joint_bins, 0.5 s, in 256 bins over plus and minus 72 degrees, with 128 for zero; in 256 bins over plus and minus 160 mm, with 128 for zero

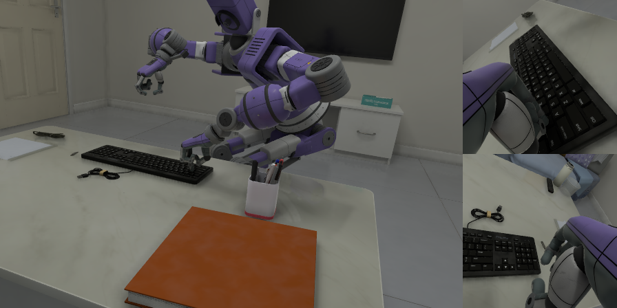R joints 137 43 -82 136 -121 89 -100, 510 -60 662, 0 0 -100, 98 21 0, 12, tips 17 28 106, 17 67 108, 6 43 74, -10 40 66. L joints -13 92 22 133 52 -20 14, 437 228 482, 7 -7 -99, -69 71 -10, 0, tips 21 -44 80, 17 -49 125, 6 -44 74, -10 -40 66. Torso joints 68. Camera 801 1211 890, -43 -85 -32, -90 43 8

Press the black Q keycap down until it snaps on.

128 128 128 128 128 128 128 32 128 128 128 128 128 128 128 128 128 128 128 128 146 114 148 133 174 95 97 0 128 128 128 128 130 127 128 128 128 128 128 128 128
